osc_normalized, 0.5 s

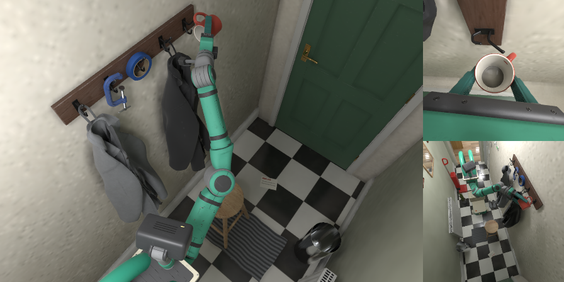R 840 428 1699, 80 60 -5, 11 -6 99, 79. Camera 81 -221 2482, 39 33 -86, 63 -77 -1

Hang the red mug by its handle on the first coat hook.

[-0.003, 0.162, -0.125, 0.016, -0.011, 0.017, -0.07]
